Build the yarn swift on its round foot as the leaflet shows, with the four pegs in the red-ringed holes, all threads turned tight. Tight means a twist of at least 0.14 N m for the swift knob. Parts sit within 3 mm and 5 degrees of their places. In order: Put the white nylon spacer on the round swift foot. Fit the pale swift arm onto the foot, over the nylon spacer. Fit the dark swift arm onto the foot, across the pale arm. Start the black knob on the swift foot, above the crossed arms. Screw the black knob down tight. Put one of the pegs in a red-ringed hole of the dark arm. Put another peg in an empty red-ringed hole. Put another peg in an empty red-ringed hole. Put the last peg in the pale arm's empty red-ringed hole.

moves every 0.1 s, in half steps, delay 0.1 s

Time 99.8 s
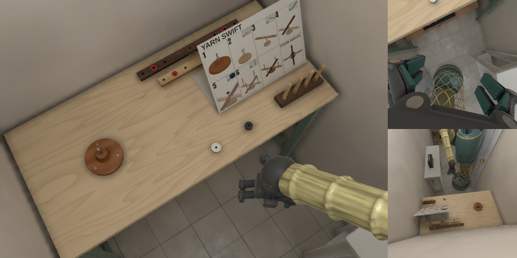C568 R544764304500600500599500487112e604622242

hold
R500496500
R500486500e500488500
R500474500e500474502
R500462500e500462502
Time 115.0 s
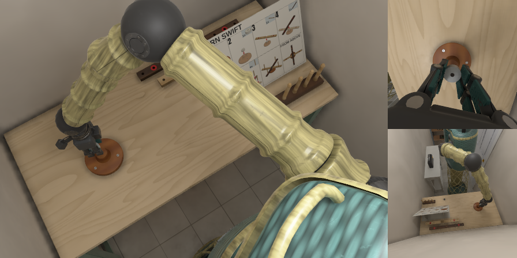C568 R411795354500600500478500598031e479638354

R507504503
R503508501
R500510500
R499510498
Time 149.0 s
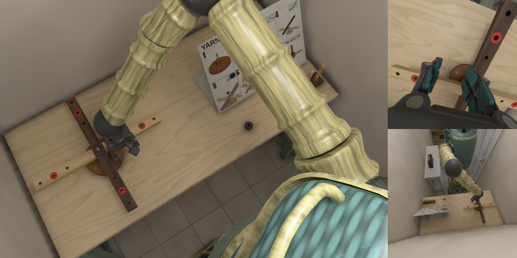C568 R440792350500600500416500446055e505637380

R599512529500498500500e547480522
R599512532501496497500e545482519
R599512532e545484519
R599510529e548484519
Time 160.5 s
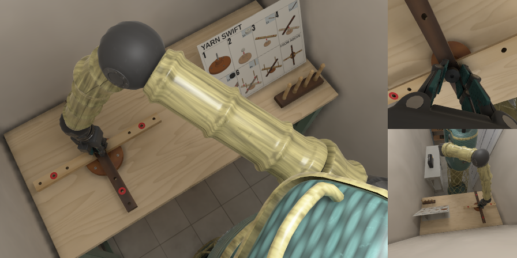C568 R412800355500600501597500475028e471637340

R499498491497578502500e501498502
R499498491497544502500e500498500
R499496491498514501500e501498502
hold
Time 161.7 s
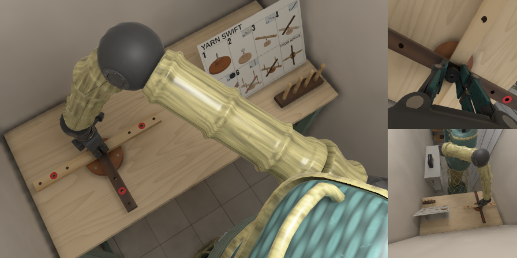C568 R412800354501600501570500428028e471637340

hold
R500498496500494500515
R498498494498484501500e512500523
R498498494498454501500e525504546
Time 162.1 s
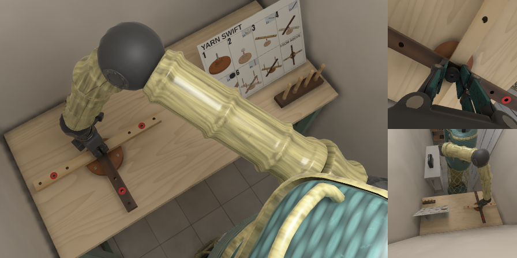C568 R412800354501600500572500431036e471637340

R501500497500426500500
R501500502500408500500e527514554
R500498500500398500500
R500500500500394500500e533520559
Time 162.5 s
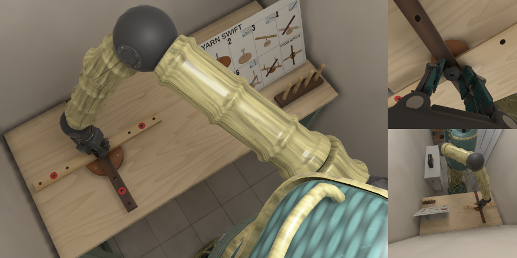C568 R412799354500600500598500482043e476639350

R500500500500392500500
R500500500500392500500e534528557
R502500499500392500500
R500500500500398500500
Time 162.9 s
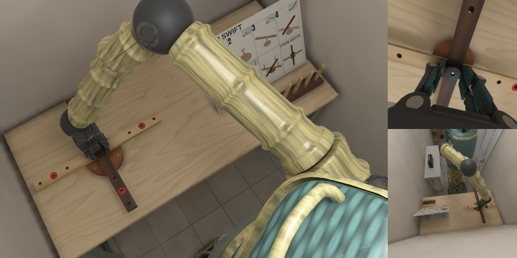C568 R412799353500600500580500560043e483644362

R500500500500404500500
R500500500502406499500
R500500500502400499500
R499500498500394500500e527532538
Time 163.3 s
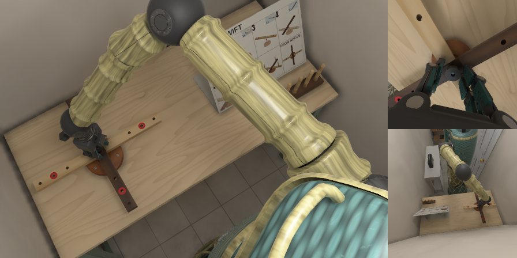C568 R412799354500600500518500598043e488650371

R500500500499394498500
R503502501499394498500e527534535
R500500500500394500500
R501500497500396500500e522528526
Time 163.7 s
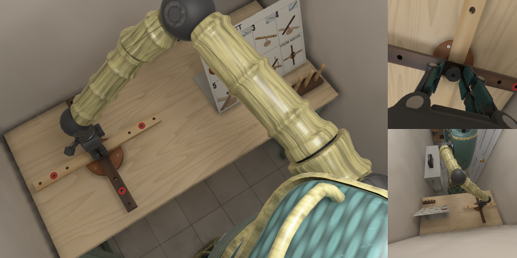C568 R412799354500600500440500580043e494657378

R499498498500396500500
R500502500500398500500e519528521
R500500500500398500500
R502500499500396500500e516526518
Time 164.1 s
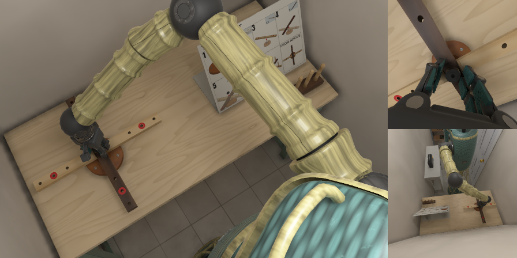C568 R412799354500600500401500514043e498663383

R500500500500396500500
R500500500500396500500e514522515
R500500500500398500500
R501500497500398500500e512518511
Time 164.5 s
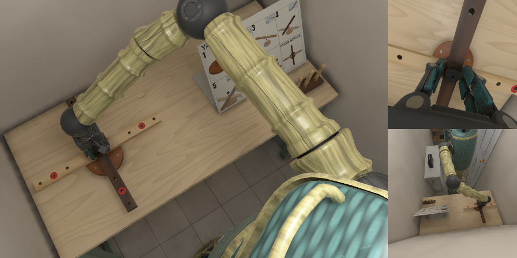C568 R412799354500600500420500440043e502668387

R499500498502396499500e512522511
R500500500500396500460
R501502502500422500460
R501500502500462500460
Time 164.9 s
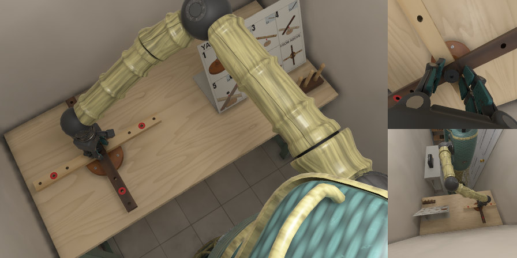C568 R412799354500600500484500401039e504672389

R501500502500514500470e501506502
R501500502500566500500
R501500502500596500500e493484493
R501500502500604500500
